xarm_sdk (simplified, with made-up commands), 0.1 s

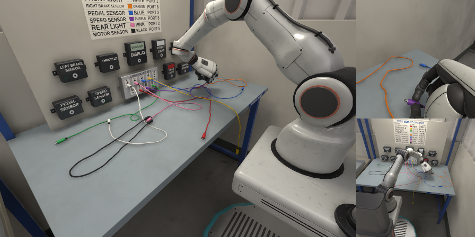R 647 -415 62, 25 -45 -86, -87 -49 0, 0, tips 23 53 155, 28 78 157, 9 64 89, -14 61 80, -31 60 72. Base. Camera 85 503 422, 57 -64 -52, -76 -65 -2
arm.set_servo_cartesian([647.3, -414.7, 61.6, 179.8, -31.0, -60.8])
arm.set_gripper_position(0)
arm.move_thumb(22.5, 52.5, 154.8)
arm.move_index(27.7, 77.6, 157.4)
arm.move_middle(9.4, 63.8, 88.7)
arm.move_ring(-14.4, 60.9, 79.5)
arm.move_little(-31.2, 59.6, 72.2)
base.move(0.0, 0.0, 0.0)

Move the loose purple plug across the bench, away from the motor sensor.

arm.set_servo_cartesian([609.9, -428.3, 54.5, 179.4, -30.9, -67.1])
arm.move_thumb(27.0, 72.9, 144.0)
arm.move_index(29.8, 58.4, 145.3)
arm.move_middle(9.4, 64.4, 88.2)
arm.move_ring(-14.6, 61.1, 79.4)
arm.move_little(-30.5, 59.5, 72.3)
